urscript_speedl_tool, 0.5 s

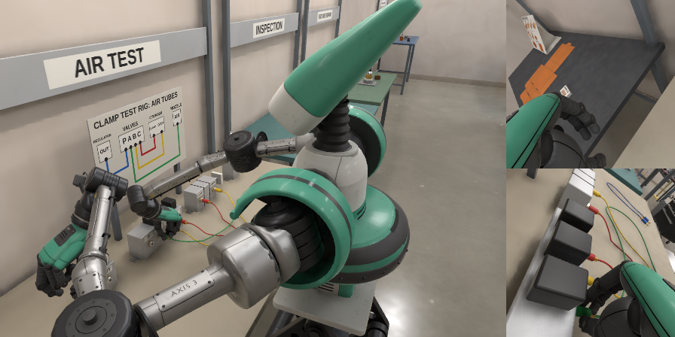R -275 743 1022, -4 100 3, 65 1 76, 5, tips 13 36 124, 25 57 127, 6 56 126, -10 43 56, -22 42 51. L -365 543 581, 0 100 0, 74 0 67, 24, tips 15 -27 124, 24 -66 125, 6 -66 125, -10 -41 66, -21 -39 60. Base. Camera 798, 1 44 90, 100 -1 0

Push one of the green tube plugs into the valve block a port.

speedl(in_tool([-0.020, 0.012, 0.001, 0.00, 0.00, 0.00]), a=5) # right
rq_move(255) # right
set_thumb([0.000, 0.000, 0.000]) # right
set_index([0.000, 0.000, 0.000]) # right
set_middle([0.000, 0.000, 0.000]) # right
set_ring([0.000, 0.000, 0.000]) # right
set_little([0.000, 0.000, 0.000]) # right
speedl(in_tool([0.000, 0.000, 0.000, 0.00, 0.00, 0.00]), a=5) # left
rq_move(190) # left
set_thumb([0.000, 0.000, 0.000]) # left
set_index([0.000, 0.000, 0.000]) # left
set_middle([0.000, 0.000, 0.000]) # left
set_ring([0.000, 0.000, 0.000]) # left
set_little([0.000, 0.000, 0.000]) # left
set_base([0.001, 0.000, 0.002])
